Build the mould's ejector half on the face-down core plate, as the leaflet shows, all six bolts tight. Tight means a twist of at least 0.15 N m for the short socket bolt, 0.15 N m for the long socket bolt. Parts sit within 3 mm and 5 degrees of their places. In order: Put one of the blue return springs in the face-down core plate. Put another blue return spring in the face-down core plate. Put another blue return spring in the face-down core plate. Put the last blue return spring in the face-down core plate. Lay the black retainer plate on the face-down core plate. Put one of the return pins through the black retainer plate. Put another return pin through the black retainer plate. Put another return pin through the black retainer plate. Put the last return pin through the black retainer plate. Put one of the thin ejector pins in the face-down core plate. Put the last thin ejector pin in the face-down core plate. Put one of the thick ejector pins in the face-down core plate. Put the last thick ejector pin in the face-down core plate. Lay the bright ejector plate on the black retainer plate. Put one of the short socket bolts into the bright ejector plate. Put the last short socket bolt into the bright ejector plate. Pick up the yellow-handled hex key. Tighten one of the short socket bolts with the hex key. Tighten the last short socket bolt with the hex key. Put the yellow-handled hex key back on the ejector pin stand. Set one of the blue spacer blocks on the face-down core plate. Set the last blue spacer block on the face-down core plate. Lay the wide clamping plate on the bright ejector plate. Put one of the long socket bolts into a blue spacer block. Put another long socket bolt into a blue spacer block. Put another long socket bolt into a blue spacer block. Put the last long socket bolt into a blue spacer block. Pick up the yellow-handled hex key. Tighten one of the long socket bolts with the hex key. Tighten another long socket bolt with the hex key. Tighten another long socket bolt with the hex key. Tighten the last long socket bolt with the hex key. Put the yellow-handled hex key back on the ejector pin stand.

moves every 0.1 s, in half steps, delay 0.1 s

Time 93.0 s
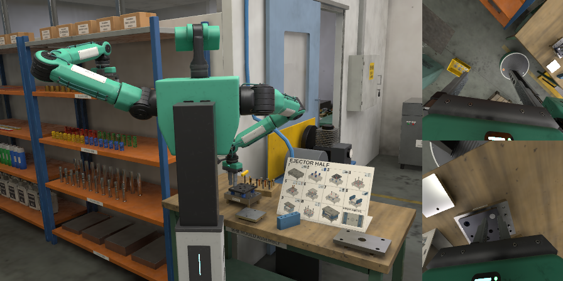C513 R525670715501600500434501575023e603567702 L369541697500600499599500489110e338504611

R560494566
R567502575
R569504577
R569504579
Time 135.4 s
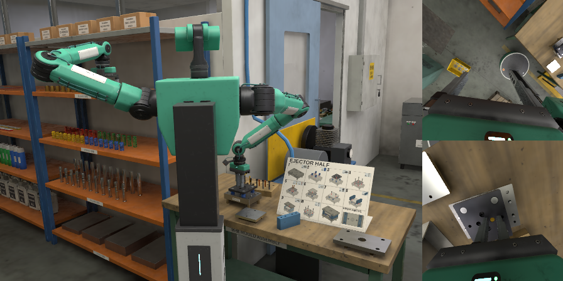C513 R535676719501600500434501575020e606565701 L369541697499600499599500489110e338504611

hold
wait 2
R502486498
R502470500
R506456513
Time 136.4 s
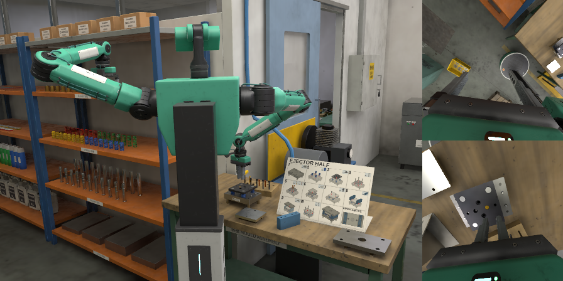C513 R538666729501600500434501575019e608557701 L369541697499600499599500489110e338504611

R536496599
R536498599
R533496597
R533494595
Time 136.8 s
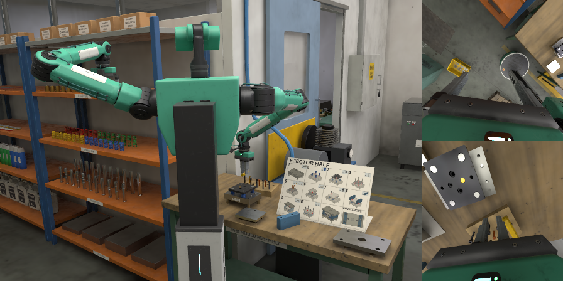C513 R544665748501600500434501575019e606558702 L369541697500600499599500489110e338504611

R533496591
R529498579
R526502567
R521514556
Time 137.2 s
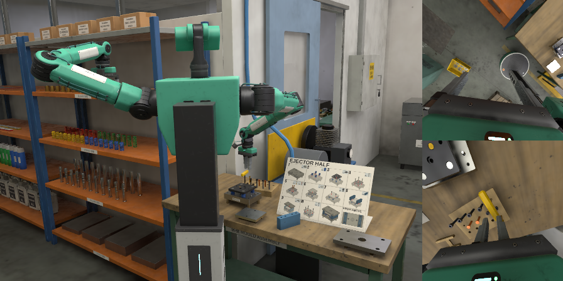C513 R551665768501600499434501575019e600561705 L369541697499600499599500489110e338504611

R515532541
R511544523
R505548507
R502538500502500502500
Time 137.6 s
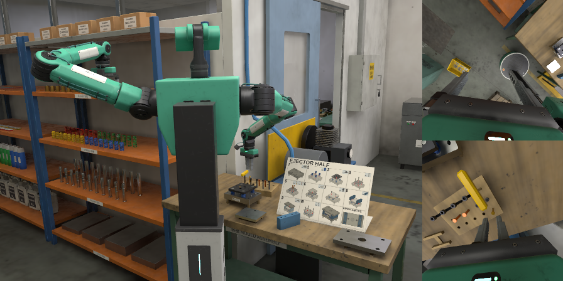C513 R555671778501600499434501575019e593568708 L369541697499600499599500489110e338504611

R502526498
R504512498
R502506496
hold
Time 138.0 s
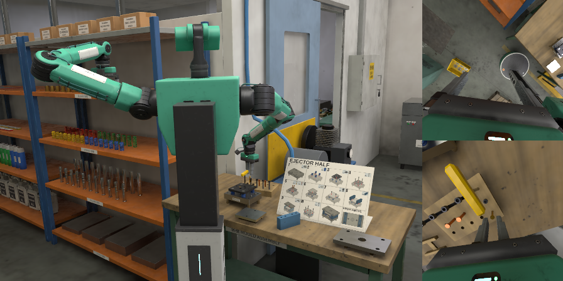C513 R555678778500600500434500575019e590573707 L369541697499600499599500489110e338504611

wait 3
R502498498
hold
hold
R502508498
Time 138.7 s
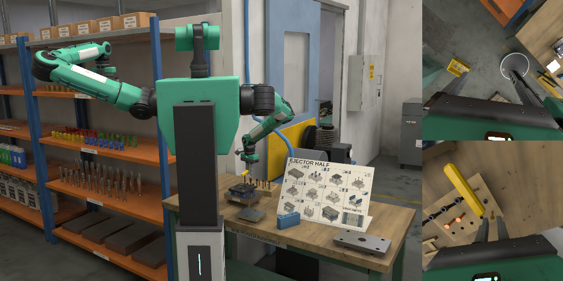C513 R555678778500600500434500575019e590573707 L369541697499600499599500489110e338504611

R502516498
R502518498
R500514498
R502508498
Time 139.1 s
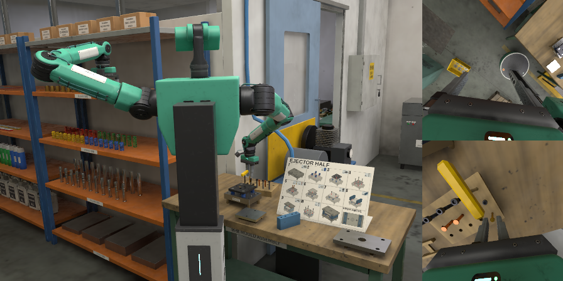C513 R555681778500600500434500575019e589575707 L369541697499600499599500489110e338504611

Re491498505
R502498498
R500496498500500500500
hold
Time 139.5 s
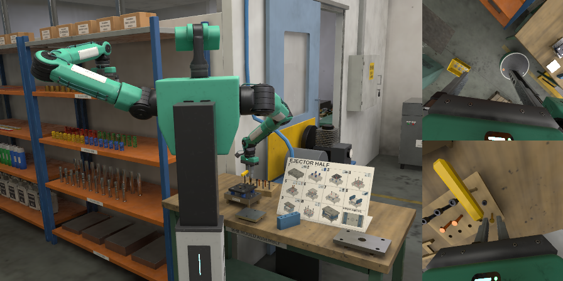C513 R555682778500600500434500575019e588575708 L369541697499600499599500489110e338504611

R502498498500500500481
hold
hold
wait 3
R502486498
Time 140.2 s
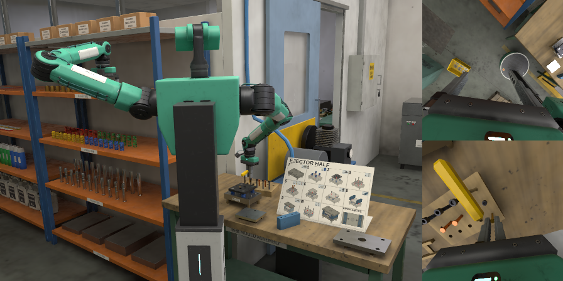C513 R555682778501600500434501575010e588575708 L369541697499600499599500489110e338504611

R502472498
R504462498
R502454496
R502438496
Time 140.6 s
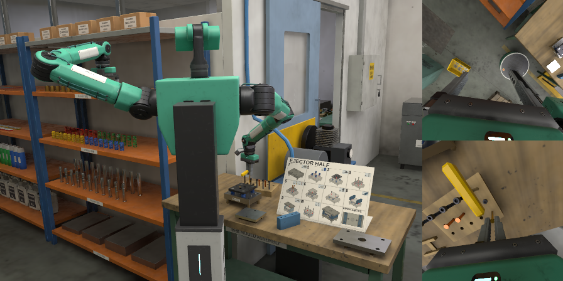C513 R555677778501600500434500575010e590572708 L369541697500600499599500489110e338504611

R502422496
R502408498
R501406492
R496424468
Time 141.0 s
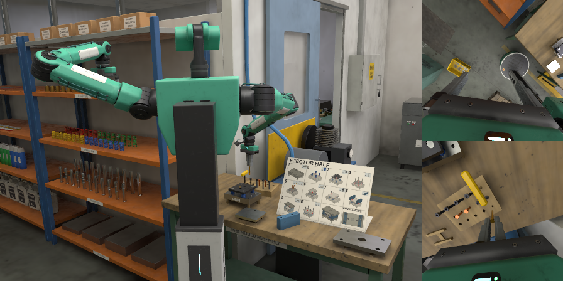C513 R555659778501600500434500575010e598558707 L369541697500600499599500489110e338504611

R491448443
R484476417
R483498403e534478480
R482508397
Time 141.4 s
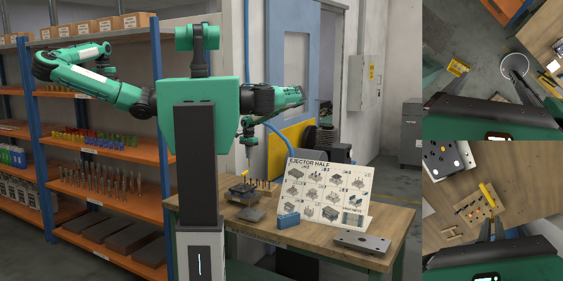C513 R552650767501600501434500575010e605552703 L369541697500600499599500489110e338504611

R480508394
R479508392
R480506396
R480508396
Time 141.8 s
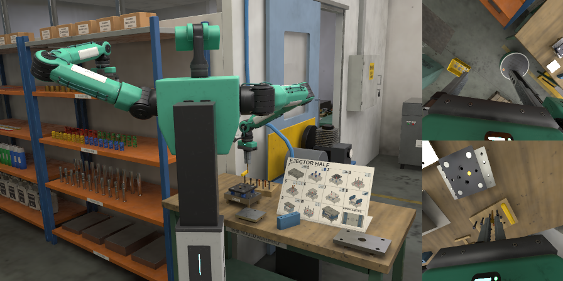C513 R548651745501600501434500575010e613549698 L369541697500600499599500489110e338504611

R481508402e515500488
R484506413e507502493
R487506425e509502493
R489514439
